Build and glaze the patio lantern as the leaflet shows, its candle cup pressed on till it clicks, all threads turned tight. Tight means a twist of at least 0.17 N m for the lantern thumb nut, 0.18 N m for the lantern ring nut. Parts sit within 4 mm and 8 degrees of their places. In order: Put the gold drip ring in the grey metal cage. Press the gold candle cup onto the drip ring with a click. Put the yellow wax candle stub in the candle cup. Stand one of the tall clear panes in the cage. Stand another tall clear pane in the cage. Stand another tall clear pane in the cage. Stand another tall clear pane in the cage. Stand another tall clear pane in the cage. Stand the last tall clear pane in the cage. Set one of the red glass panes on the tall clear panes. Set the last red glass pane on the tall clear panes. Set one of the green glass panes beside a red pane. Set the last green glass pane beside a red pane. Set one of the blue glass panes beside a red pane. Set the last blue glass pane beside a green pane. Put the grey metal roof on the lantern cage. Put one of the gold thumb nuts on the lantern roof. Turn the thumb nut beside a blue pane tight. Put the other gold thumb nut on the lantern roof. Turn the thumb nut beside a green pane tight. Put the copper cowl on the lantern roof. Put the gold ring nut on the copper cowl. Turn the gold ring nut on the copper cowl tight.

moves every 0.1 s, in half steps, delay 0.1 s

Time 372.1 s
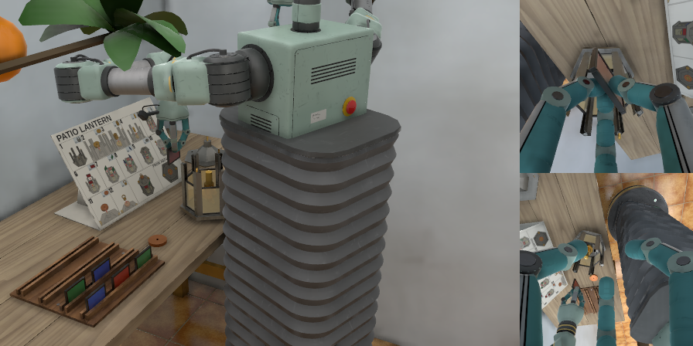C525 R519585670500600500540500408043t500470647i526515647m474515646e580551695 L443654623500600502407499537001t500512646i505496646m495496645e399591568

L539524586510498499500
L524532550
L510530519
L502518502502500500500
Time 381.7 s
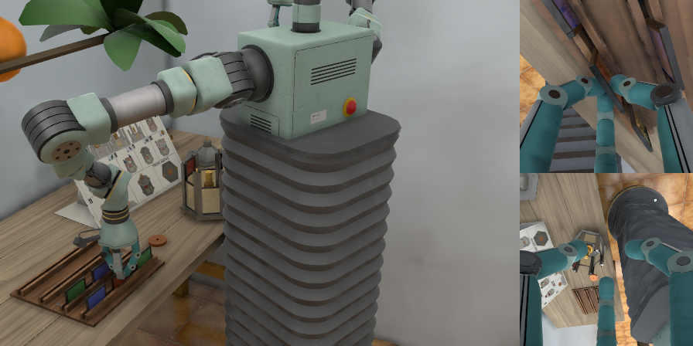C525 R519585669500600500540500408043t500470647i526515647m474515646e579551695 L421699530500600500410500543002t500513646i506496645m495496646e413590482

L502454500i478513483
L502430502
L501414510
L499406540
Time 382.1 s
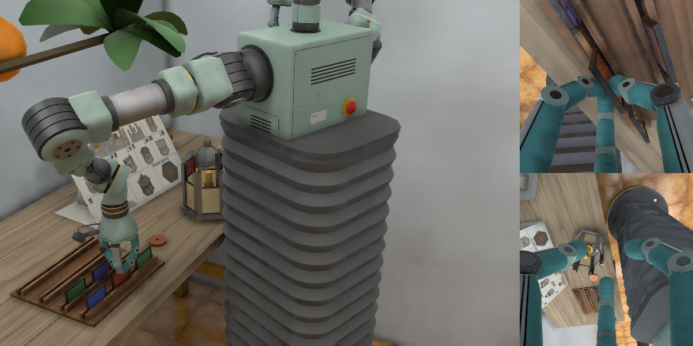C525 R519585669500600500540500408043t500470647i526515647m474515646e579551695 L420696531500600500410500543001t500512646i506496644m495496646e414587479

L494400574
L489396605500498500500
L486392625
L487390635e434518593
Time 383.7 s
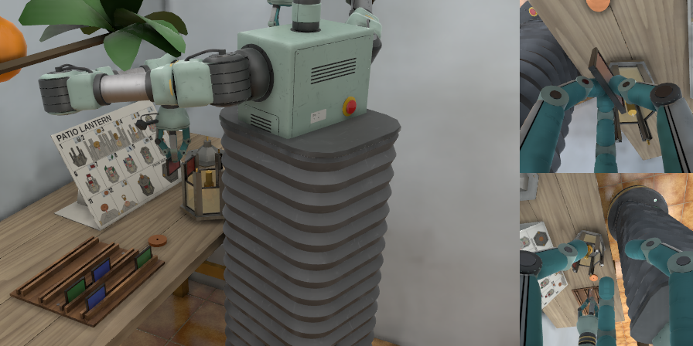C525 R519585670500600500540500408043t500470647i526515647m474515646e579551695 L448653601500600503408498538001t500512646i506496644m495496646e395594553

L641504610506498500500
L634504603506498500500
L621508592
L589520568504498498500
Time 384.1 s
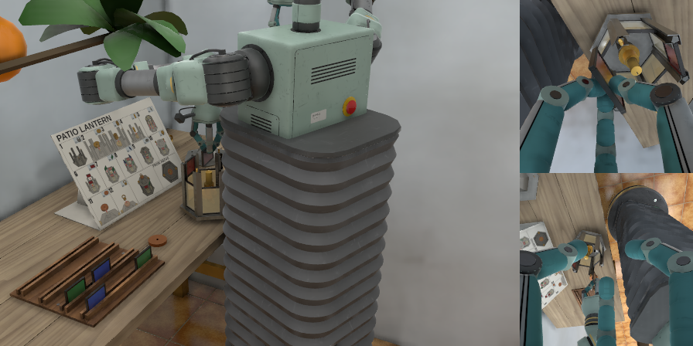C525 R519585670500600500540500408043t500470647i526515647m474515646e580551695 L467654617499600505407497537001t500512646i506496644m495496646e408598584

L555532541
L525530516
hold
hold
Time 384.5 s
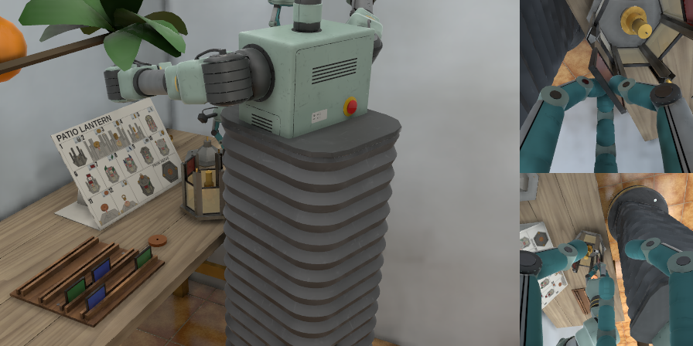C525 R520585670500600500540500408043t500470647i526515647m474515646e579551695 L481657628499600507407497536001t500512646i506496644m495496646e417602596

hold
hold
hold
hold
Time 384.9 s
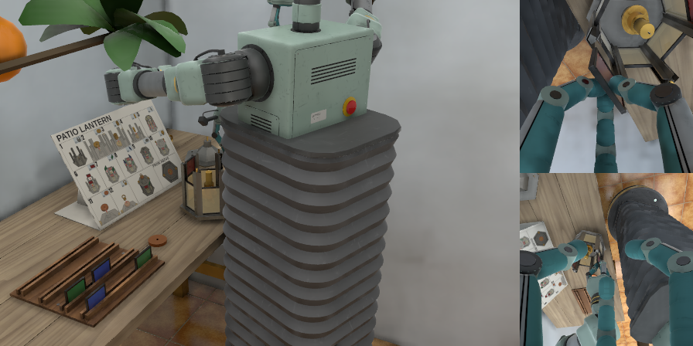C525 R519585670500600500540500408043t500470647i526515647m474515646e579551695 L481659628500600507407497536001t500512646i506496644m495496646e417603596

hold
L497498494
hold
hold
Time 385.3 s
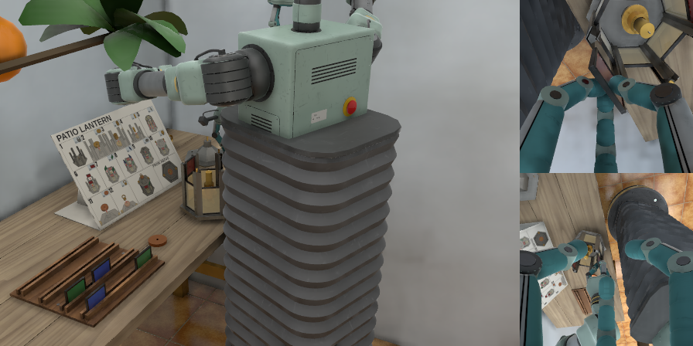C525 R519585670500600500540500408043t500470647i526515647m474515646e579551695 L481659628500600507407497536001t500512646i506496644m495496646e417603596

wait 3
L500502498
L498506498
L498510498500498500500
L498510496
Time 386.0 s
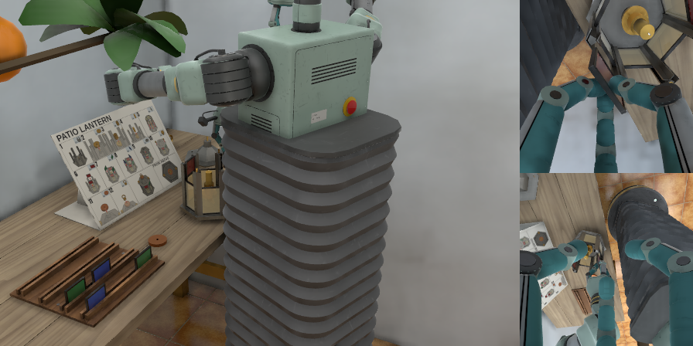C525 R519585670500600500540500408043t500470647i526515647m474515646e579551695 L481660628500600507407497536001t500512646i506496644m495496646e417603596

L498508494
L500508494498500500500
L500508496494500502500
L502510500492500503500
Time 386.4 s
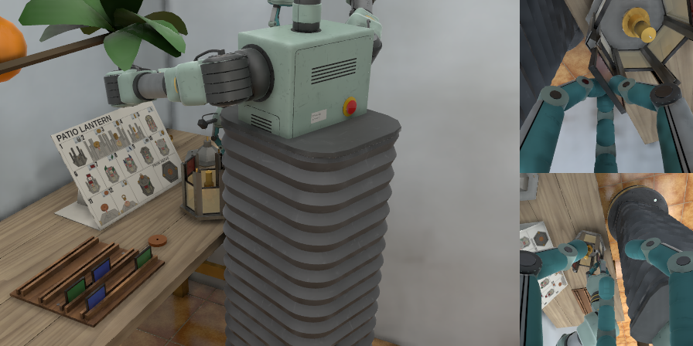C525 R519585670500600500540500408043t500470647i526515647m474515646e579551695 L481661628500600507406497535001t500512646i506496644m495496646e417604595

L502512502490500503500
L502510504492500503500
L502506502
L502502500
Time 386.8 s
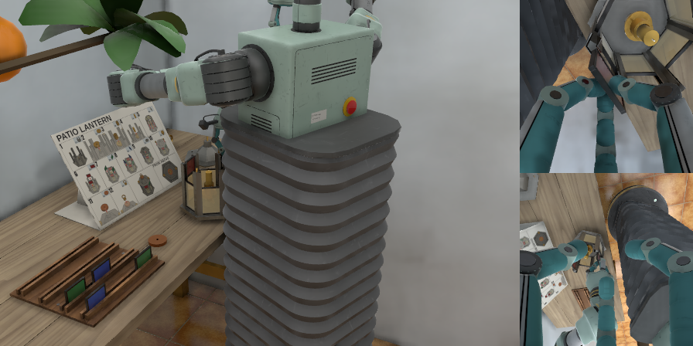C525 R519585670500600500540500408043t500470647i526515647m474515646e579551695 L481663628498600503407498535001t500512646i506496644m495496646e419604597

hold
hold
L500512496
L500526496
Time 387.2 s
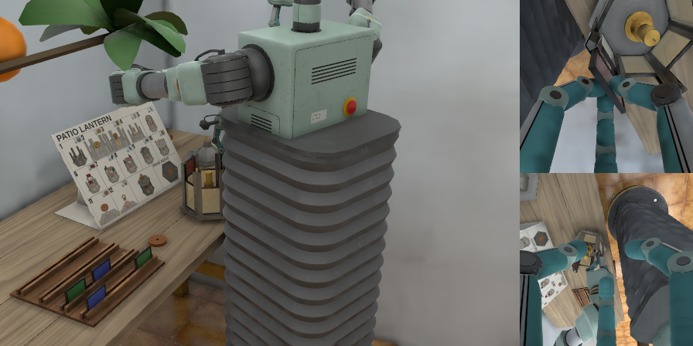C525 R519585670500600500540500408043t500470647i526515647m474515646e579551695 L481664628498600501407498535001t500512646i506496644m495496646e419605597

L500542496
L500548498
L500542498
L500532496t500484491i483510488m518512486
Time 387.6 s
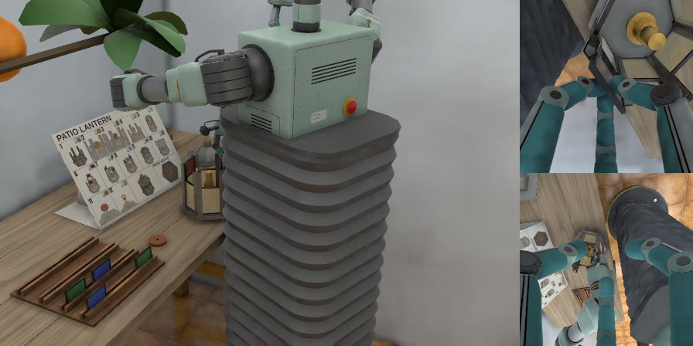C525 R519585670500600500540500408043t500470647i526515647m474515646e579551695 L481670628498600501407498536001t500512646i506496644m495496646e420608597

L500518496500500500500t500495497i494504496m507504496
L500510496t500501500i501500500m499500500
Lt500502500i502499500m498499500
Lt500502500i503499500m497498500
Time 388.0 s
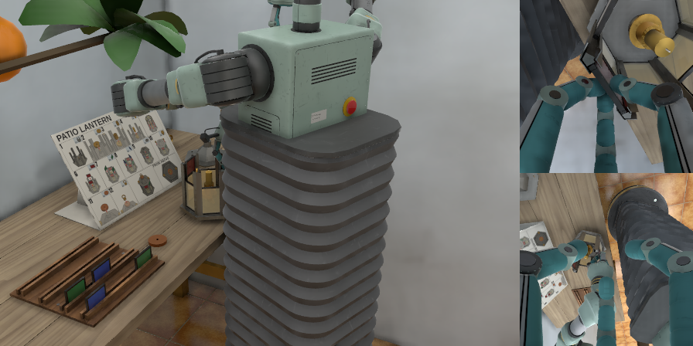C525 R519585670500600500540500408043t500470647i526515647m474515646e579551695 L481674628498600501407498535003t500514646i506495645m494495646e420611596

Lt500503500i503498500m497498500
Lt500503500i503498500m497498500
Lm497499500
Lt500500499i504499501m495498500
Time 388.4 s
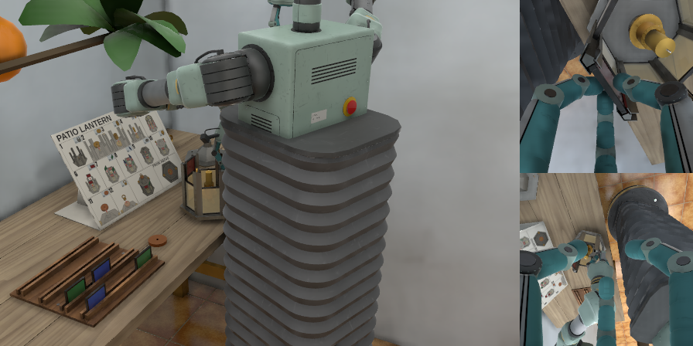C525 R519585670500600500540500408043t500470647i526515647m474515646e579551695 L481674628498600501407498535011t500517647i509493645m491493646e420611596

L500494498t500502500i506497501m493497500
L500478498i506497501
L496456498t500503501i505498501m495498501
L477438492498500498500i503499501
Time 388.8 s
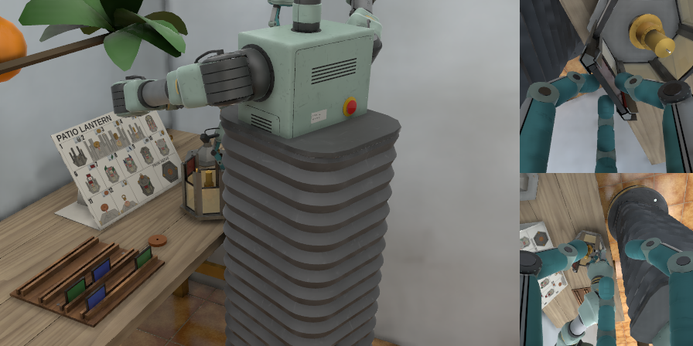C525 R519585670500600500540500408043t500470647i526515647m474515646e579551695 L481674628498600501407498535020t500519646i515491646m485491646e420611596

L449430486498502496500t500501500
L406442476
L372458467
L351476454500504498500
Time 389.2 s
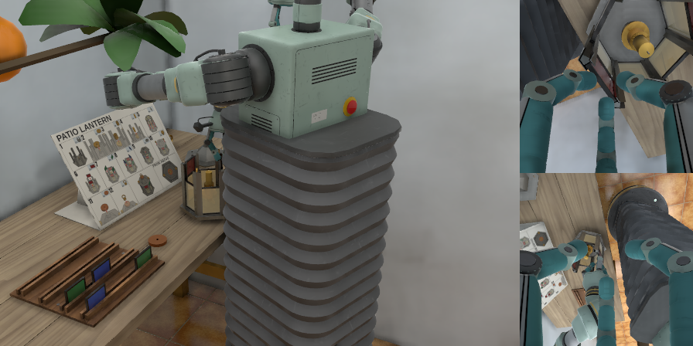C525 R519585670500600500540500408043t500470647i526515647m474515646e579551695 L477666628499600500407499536024t500520647i517490646m483490647e415604592

L346488441
L360502418500504500500
L380516398500504500500
L408532374
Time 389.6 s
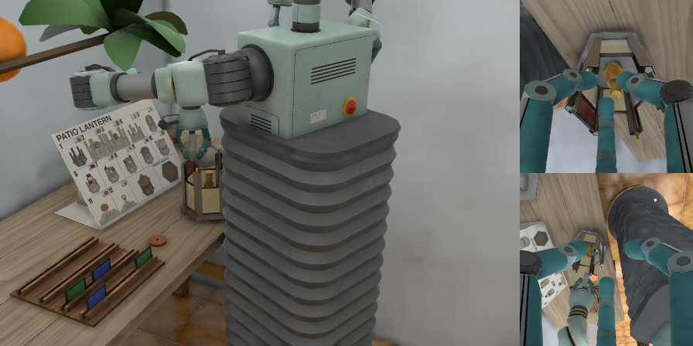C525 R519585670500600500540500408043t500470647i526515647m474515646e579551695 L452662620500600500407500538024t500520647i517490647m482490647e401599571

L433544358500504500500
L454554348
L467558345500504500500
L473560343
